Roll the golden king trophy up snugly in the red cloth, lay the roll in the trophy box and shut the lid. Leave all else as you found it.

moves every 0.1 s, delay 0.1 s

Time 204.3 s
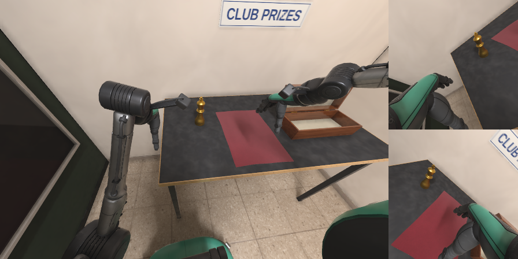C544 R572579346500600500480500598096t515488623i521606624m504606625r487607622l472604602e614494255 L469581327500600500520500402096t515512623i521394624m504394625r487393622l472396602e452597254

hold
B500498500
B501492499
B502483497
B503474496
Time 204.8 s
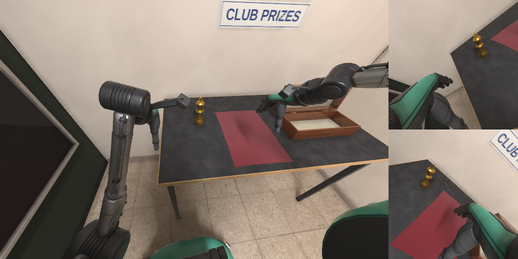C544 R572578346500600500480500598096t515488623i521606624m504606625r487607622l472604602e615494255 L470581327501600500521500402096t515512623i521394624m504394625r487393622l472396602e453597254

B503466495
B504459494
B504453493
B505448492
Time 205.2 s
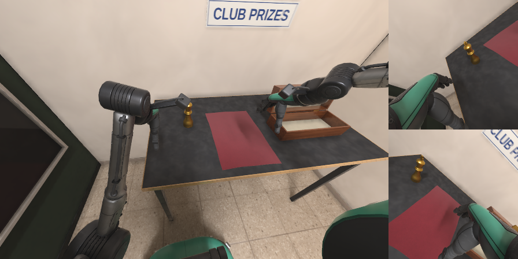C544 R572579346500600500480500598096t515488623i521606624m504606625r487607622l472604602e614494255 L470581327500600500520500402096t515512623i521394624m504394625r487393622l472396602e452597254

R501500500 B505444491
B506442491
B505440491
B505440490
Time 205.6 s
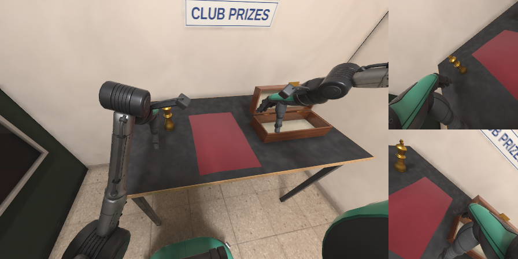C544 R572579346500600500480500598096t515488623i521606624m504606625r487607622l472604602e614494254 L470582327500600500520500402096t515512623i521394624m504394625r487393622l472396602e452597253

B505441490
B506444491
B505447492
B505453493
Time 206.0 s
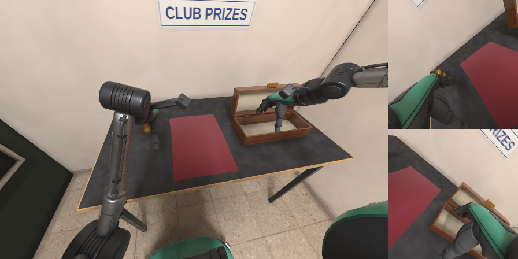C544 R572579346499600500480500598096t515488623i521606624m504606625r487607622l472604602e613494254 L469581327500600500520500402096t515512623i521394624m504394625r487393622l472396602e451597253

B504459494
B503466495
B502474496
B502482497
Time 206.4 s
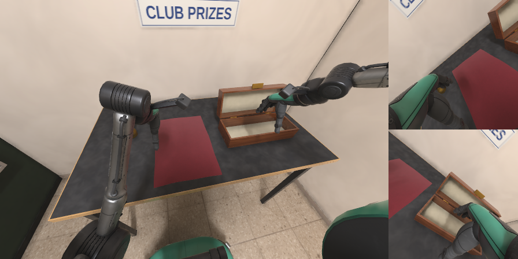C544 R572579346499600500480500598096t515488623i521606624m504606625r487607622l472604602e613494254 L469581327500600500520500402096t515512623i521394624m504394625r487393622l472396602e451597253

B501491498
hold
hold
hold
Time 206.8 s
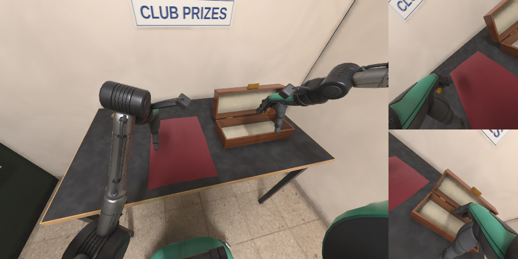C544 R572579346500600500480500598096t515488623i521606624m504606625r487607622l472604602e614494255 L470581327500600500520500402096t515512623i521394624m504394625r487393622l472396602e452597254

hold
hold
hold
hold
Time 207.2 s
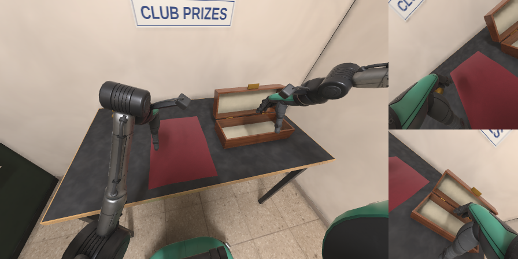C544 R572579346500600500480500598096t515488623i521606624m504606625r487607622l472604602e613494255 L469581327500600500520500402096t515512623i521394624m504394625r487393622l472396602e451597253

hold
hold
Li501500500r500513502l500503502
Li502500500m501500500r500540494l502524507
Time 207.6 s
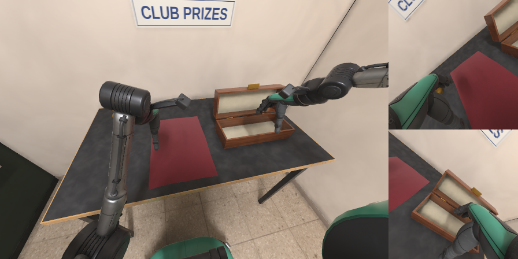C544 R572579346500600500480500598096t515488623i521606624m504606625r487607622l472604602e614494255 L469581327500600500520500402096t515512623i521394624m504394625r487396622l472396603e452597254

Li502500500m502500500r502561468l506556494
Lm502500500r503551450l507561465
Lr502525452l504538454
Lr501505474l502510464
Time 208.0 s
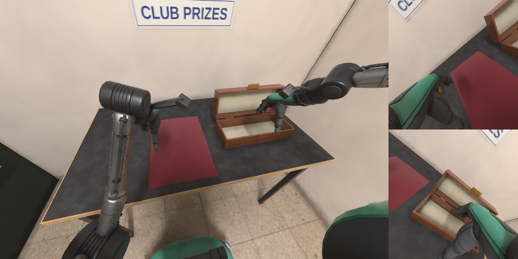C544 R572579346500600500480500598096t515488623i521606624m504606625r487607622l472604602e614494255 L469581327500600500520500402096t515512623i523394624m506394625r490460576l479462575e452597254

Ll500500488
Ll501500498
Lr500500499l501500498
Ri501500500r500487501l500497502 Ll500499497
Ri502500500m501500500r500460494l502476507
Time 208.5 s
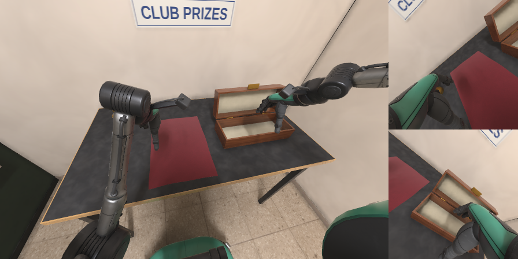C544 R572579346500600500480500598096t515488623i521606624m504606625r487604622l472604603e614494255 L469581327500600500520500402096t515512623i523394624m506394625r490460566l479462561e452597254

Rm502500500r502439468l506444494
Rm502500500r503449451l507439465
Ri501500500r502475453l504462454
Rr501495474l501490464
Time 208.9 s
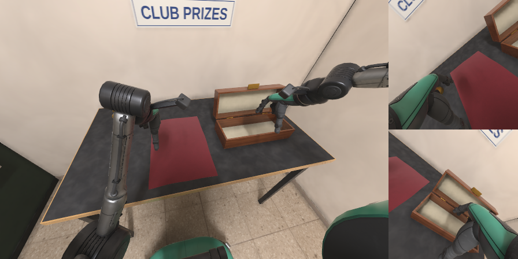C544 R572579346500600500480500598096t515488623i523606624m506606625r490540576l479538575e614494255 L469581327500600500520500402096t515512623i523394624m506394625r490460566l478461560e452597254

Rl500500488
Rt500501500i500497501m500499500r500500497l501501495 Lt500499500i501503501m500501500
R500505499500498500500t500506501i500492501m500493500 L497501502501499499500t500494501i501510501m500507500
R501512497500495500500t500511501m500488500 L493502504502498497500t500488501i500515501m500512500e492502497
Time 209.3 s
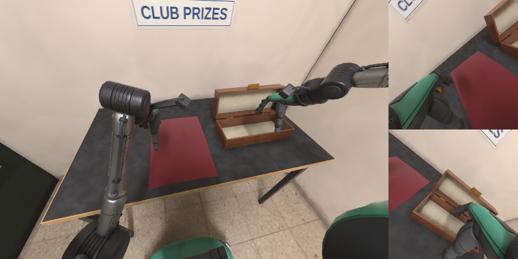C544 R572579346500600500479500598096t515490623i524602625m506604625r490540566l479539561e614494255 L469582327501600500521500402096t515511623i524399625m506396625r490460566l478461560e452597253

R501523490500490500500t500508501i500495500m500489500 L486505504504496493500t500486501i500512500m500512500e484506491
R500533481500486500500t500506500i500496500m500495500 L479507503507495490500t500488500i500504500m500511500e478510483
R500540476500484500500t500505501m500498500l500500499 L474509501509493488500t500497500i500503500m500505500e473513476
R500541474500483500500t500501500i500499500 L471510501510492486500t500498500m500501500e469511471
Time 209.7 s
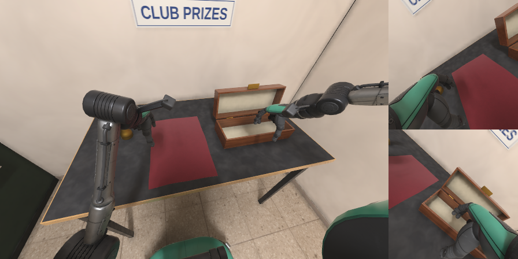C544 R573592339500600500462500593080t515500624i523595626m506594625r490540566l479539560e617499254 L462584329513599510528506404071t515496624i524410626m506410625r490460566l478461560e443601247

R500534479500485500500t500503500i500499500m500498500 L470511501510492486500t500494500i500505500m500502500r500500499l501500499e467509468
R500524485500490500500t500509501i500496501m500495500r500501498l500500498 L470511501510493486500t500499500i500499500m501500500r500499500l501500500e467507465
R500513492500495500500t500499500i500499500m501500500r500501500l501500500 L470511501509493486500t499500500i500499500m500502500e470505464
Rt500497500m500501500 L471511502509492485500t500502500i500499500r500500501e484505463
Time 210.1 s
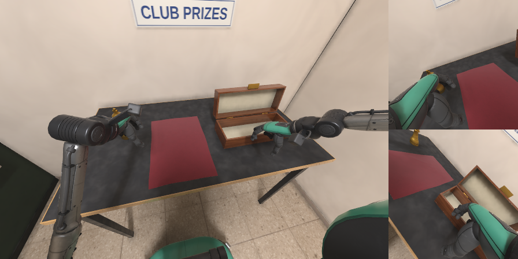C544 R573603333500600500448500585071t515505625i523592626m506591625r490540565l479539558e620504254 L450589330531592525540512409068t515494624i524411626m507410625r490459566l479461560e430604233

Rt500495499r500500501l500500501 L471511502510492485500
R500500500 L471512501510492486500
L471512501509492486500e499503468
L471512502509492486500e493500470
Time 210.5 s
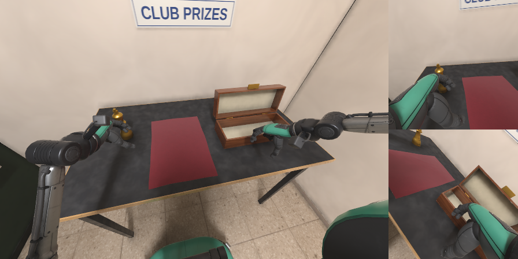C544 R573604333500600500448500585078t515500624i524593626m506593625r490540566l478539559e620504255 L438593331545579542553514416068t515495624i524412626m506411625r490460566l479461560e429606219

L471513502510492486500e499500473
L471512501510492486500
L472512502510492486500
L473512504510492486500e505500485
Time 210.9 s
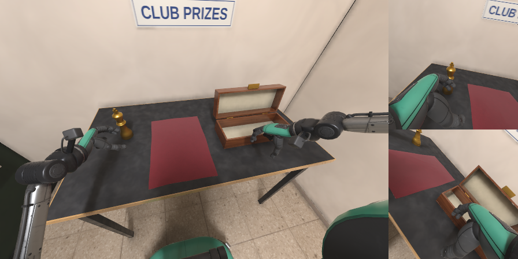C544 R573603333500600500448500585078t515500624i524593626m506593625r490540566l478539559e620504255 L426597332554562558565513425068t515495624i524412626m506411625r490460566l479461560e431606209

L473513508509492486500e495497490
L473513514509492486500e493498498
L473512521510492486500
L475513527510492485500
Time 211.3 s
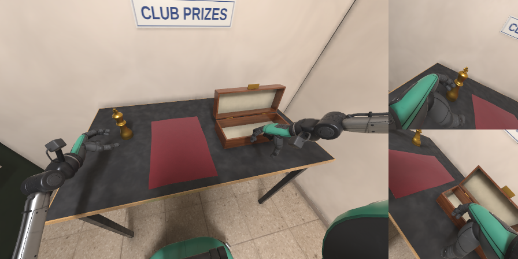C544 R573604333500600500448500585078t515500624i524593626m506593625r490540566l478539559e620504255 L415602338557541571575508435068t515495624i524412626m506411625r490460566l479461560e429605209

L477512529509492486500
L479511528508493487500
L484508523507494490500
L489506516505496493500
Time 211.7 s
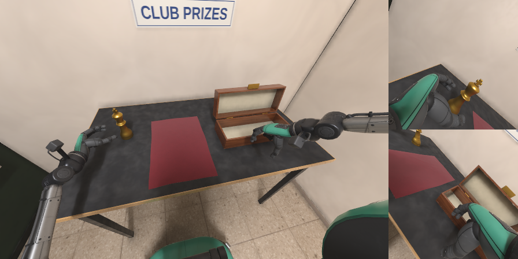C544 R573604333500600500448500585078t515500624i524593626m506593625r490540566l478539559e620504255 L405606349555521581582501443068t515495624i524412626m506411625r490460566l479461560e427605217

L495503509
L498500503501499499500
hold
hold
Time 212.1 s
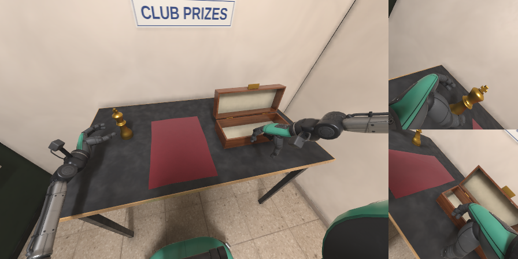C544 R573604333500600500448500585078t515500624i524593626m506593625r490540566l478539559e620504255 L404607352554517582584500445068t515495624i524412626m506411625r490460566l479461560e426605219

hold
hold
L503501504t500496500i500503500m500504500
L506502508t500495500i500504500m500505500
L510504514t500495500i500504500m500505500
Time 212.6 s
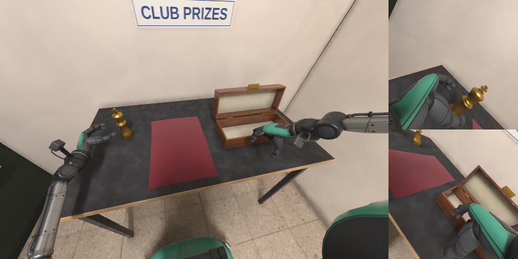C544 R573603333500600500448500585078t515500624i524593626m506593625r490540566l478539559e620504255 L404607353554517582584500445065t515493624i524413626m506413625r490460566l479461560e427605221

L514505520t500495500i500504500m500505500e505500516
L516506523t500496500i500505500m500505500e503498519
L516506524t500496500i500505500m500505500e502497519
L515505522t500496500i500505500m500505500e502497518
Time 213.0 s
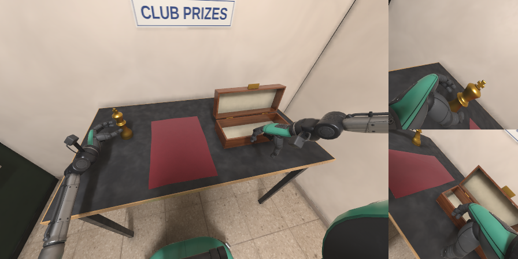C544 R573604333500600500448500585078t515500624i524593626m506593625r490540566l478539559e620504255 L410609361554517582583500445053t515487624i524419626m506420625r490460566l479461560e428604228

L514505519t500496500i500505500m500505500e504498517
L510504514t500496500i500505500m500505500e506499513
L506502508t500496500i500505500m500505500e505499508
L502500503500499500500t500496500i500506500m500505500e503500503
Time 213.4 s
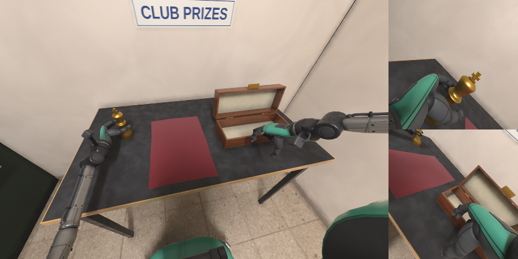C544 R573603333500600500448500585078t515500624i524593626m506593625r490540566l478539559e620504255 L415611368554517582583500445042t515483624i524425626m506426625r490460566l479461560e429604233

Lt500496500i500506500m500505500
Lt500496500i500506500m500505500
Lt500496500i500506500m500505500
Lt500496500i500506500m500505500
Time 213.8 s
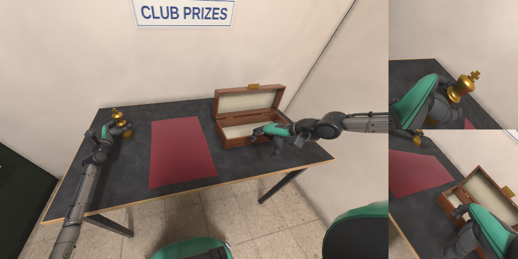C544 R573603333500600500448500585078t515500624i524593626m506593625r490540566l478539559e620504255 L415611369554517583584500445031t515478624i524432626m506432625r490460566l479461560e430604234

L500500500t500495500i500501500m500505500
Lt500495500m500505500
Lt499495500m500505500
L500498500t499495500m500505500
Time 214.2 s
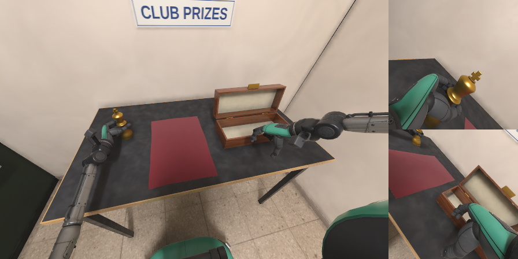C544 R573603333500600500448500585078t515500624i524593626m506593625r490540566l478539559e620504255 L415611369554517583584500445022t516473625i524434626m506438625r490460566l479461560e430604234

L500496500t500495500m500505500
L500489500t500495500m500505500
L501482499499500501500t500495500m500505500
L505478498497501503500t501500500m500505500e507501501
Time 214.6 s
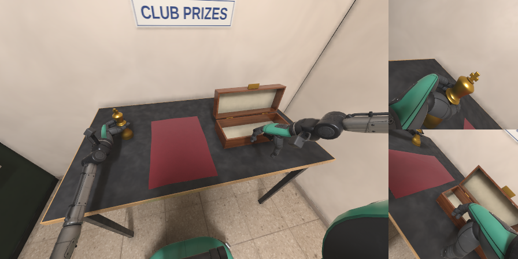C544 R573603333500600500448500585078t515500624i524593626m506593625r490540566l478539559e620504255 L416608369554517583584500445014t514468625i524433626m506444626r490460566l479461560e433604234

L510480497495502505500t501497499i500503499m500502499r500500499e504501500
L518487496492503509500t501491497i499506498m500503497r500500498l500500498e504501499
L524495494490503512500t501485495i499508498m500505496r500500497l500500497e504501498
L528499493488504513500t500486495r500500497e498500498
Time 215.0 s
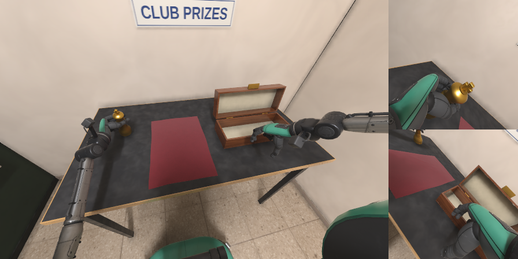C544 R573603333500600500448500585078t515500624i524593626m506593625r490540566l478539559e620504255 L421603367554530578582503442007t516464624i523438624m506446625r490460565l479461559e434605234

L529501493487504514500t499490497i500504499m500507497r500500497l501500497e490498499
L529501493487505515500t498493498r500500497e484496502
L529501493487505515500r500500497l501499498e482494505
L530502493487505514500m499507497r500500497l500500498e484493510
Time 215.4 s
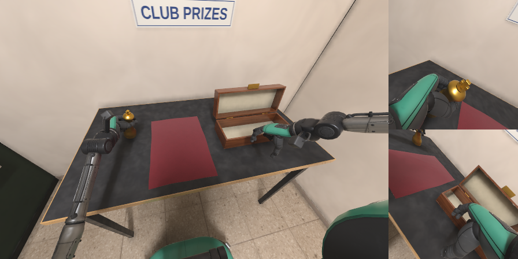C544 R573604333500600500448500585078t515500624i524593626m506593625r490540566l478539559e620504255 L433604364550555567577508436001t516460623i523443623m507447624r490460561l479461555e429603234

L531502494487505514500t499492497l500500498e491493514
L531503494487505514500m499508497r500499497l500500498e499494517
L531501494487505515500e504495519
L531502494486505515500e503493522
